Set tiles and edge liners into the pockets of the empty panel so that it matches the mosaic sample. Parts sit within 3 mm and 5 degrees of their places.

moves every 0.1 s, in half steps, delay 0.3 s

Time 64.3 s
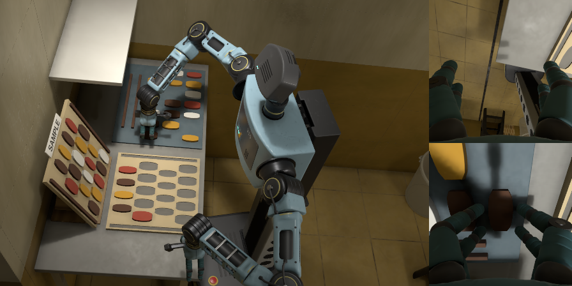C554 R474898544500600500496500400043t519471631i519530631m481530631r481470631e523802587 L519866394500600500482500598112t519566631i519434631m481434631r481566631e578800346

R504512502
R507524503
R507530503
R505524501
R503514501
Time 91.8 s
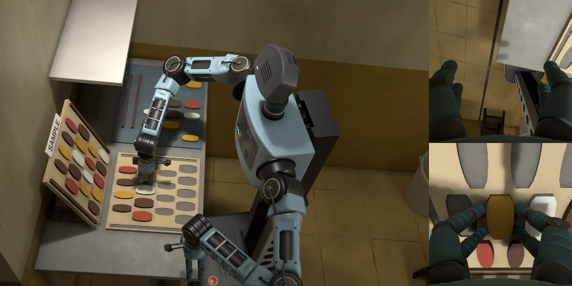C554 R477902491500600500497500400037t519473631i519526631m481527631r481473631e502817557 L519866394500600500482500598112t519566631i519434631m481434631r481566631e578800346

R501460544m500502500r500498500
R501468572
R500480600i500501500
R499490619t500499500
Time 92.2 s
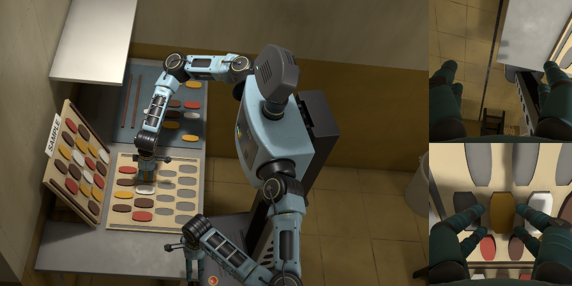C554 R477897493500600500497500400041t519471630i519529631m481529631r481472631e503814561 L519867394500600500482500598112t519566631i519434631m481434631r481566631e578800346

R499496631
R502500634e558460577
R503500636
R500500635
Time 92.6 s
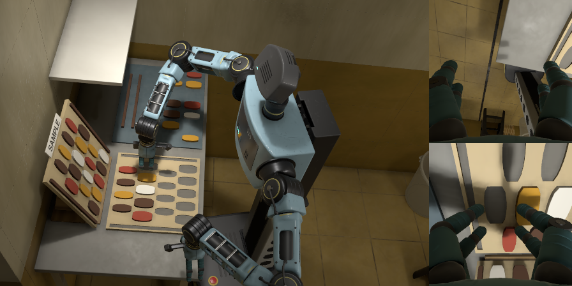C554 R476894509500600500497500400043t519471630i519530631m481530631r481471631e510809574 L519866394500600500482500598112t519566631i519434631m481434631r481566631e578800346

R500498635
R500500635
R501504633
R501508626
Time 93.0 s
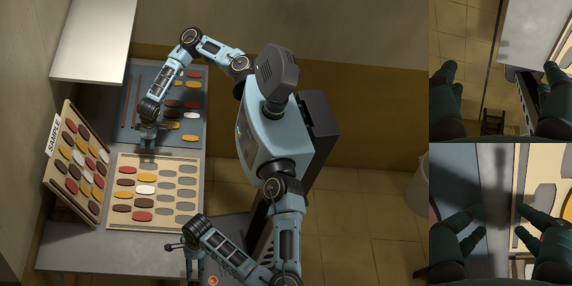C554 R476894530500600500497500400043t519470630i519530631m481530631r481470631e520803585 L519866394500600500482500598112t519566631i519434631m481434631r481566631e578799346

R501514607
R501518583
R501520553
R500518528
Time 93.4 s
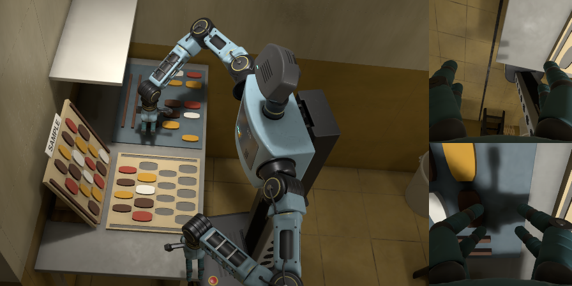C554 R475895551500600500497500400043t519470630i519530631m481530631r481470631e528799591 L519866394500600500482500598112t519566631i519434631m481434631r481566631e578799346

hold
hold
R503502501
hold
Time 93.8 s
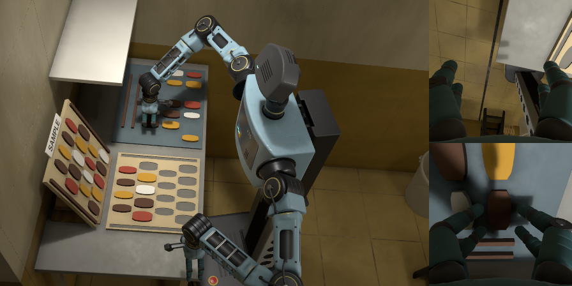C554 R475898560500600500497500400043t519470630i519530631m481530631r481470631e529799592 L519866394500600500482500598112t519566631i519434631m481434631r481566631e578800347

hold
R502498499
hold
hold
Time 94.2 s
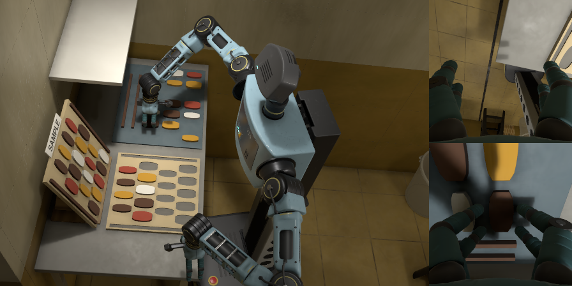C554 R475899560500600500497500400043t519470630i519530631m481530631r481470631e529799592 L519866394500600500482500598112t519566631i519434631m481434631r481566631e578800347

R501498497
hold
R501498497
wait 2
R503512498
R504524500
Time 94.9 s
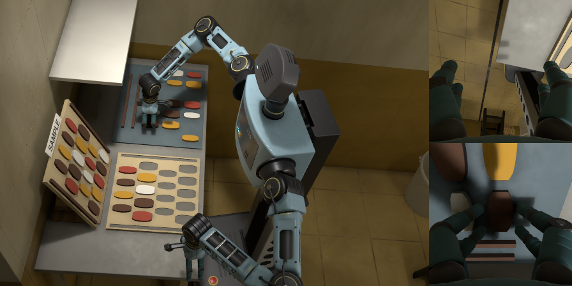C554 R475898560500600500497500400043t519470630i519530631m481530631r481470631e529799591 L519866394500600500482500598112t519566631i519434631m481434631r481566631e578800347

R504528500
R503524501
hold
hold
hold
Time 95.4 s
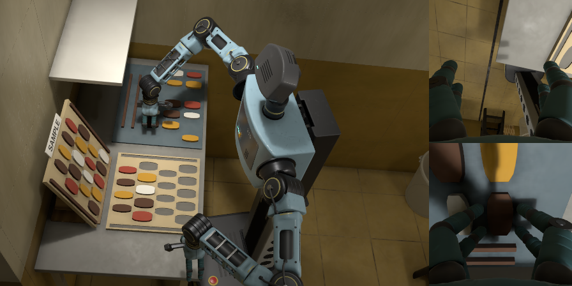C554 R475902560500600500497500400043t519470630i519530631m481530631r481470631e528801590 L519866394500600500482500598112t519566631i519434631m481434631r481566631e578800347

Rt500504500i500495500m500495500r500504500
hold
Rt500504500r500504500
Rt500504500i500495500m500495500r500504500
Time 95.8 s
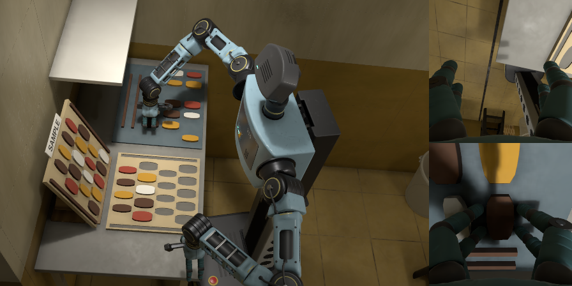C554 R475903560500600500497500400042t519471630i519529631m481529631r481471631e528801590 L519866394500600500482500598112t519566631i519434631m481434631r481566631e578800347

Rt500501500m500500501r500504500
Rt500501500m500496499
Rt500505499i500492498m500491498r500508498
R502500499t500506499i500490498m500489497r500509498
R502498499i500491497
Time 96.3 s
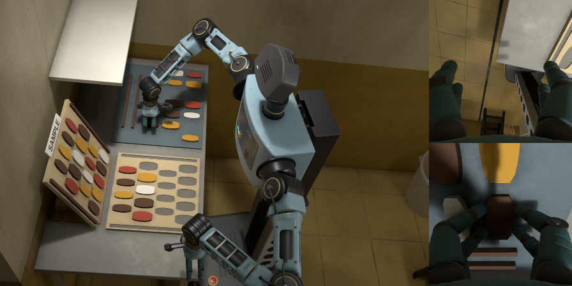C554 R475903560500600500497500400035t519474631i519525631m481526631r481474631e528801590 L519866394500600500482500598112t519566631i519434631m481434631r481566631e578800347

R502486499
R502474499m500491498r500509498
R502460492
R503452482
R503456458
